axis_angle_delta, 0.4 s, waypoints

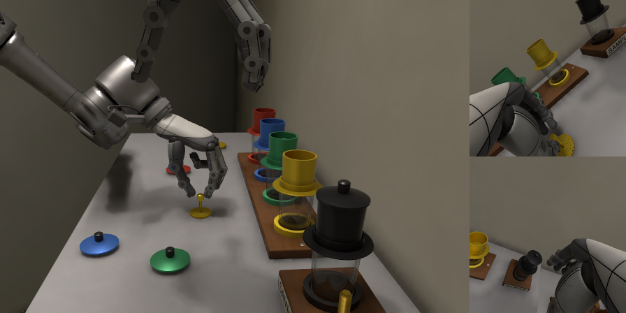R 644 -161 296, 0 0 -100, 99 -17 0, 104, tips 9 -10 133, 25 112 135, 7 113 135, -11 113 131. L 609 88 53, 12 0 -99, -99 0 -12, 16, tips 16 -34 134, 26 -66 136, 7 -66 135, -11 -44 71. Camera 704 -569 344, -4 95 -32, 100 5 2

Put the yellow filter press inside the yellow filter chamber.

right position: 0.0 0.0 0.0; thumb: 0.0 0.0 0.0
left position: 0.0 0.0 -0.8; rotation: -0.32 -0.86 -0.39 0.1; gripper: 0.3; thumb: 0.1 -0.6 0.0; index: 0.0 0.9 0.0; middle: 0.0 0.8 0.0; ring: 0.0 0.0 -0.1
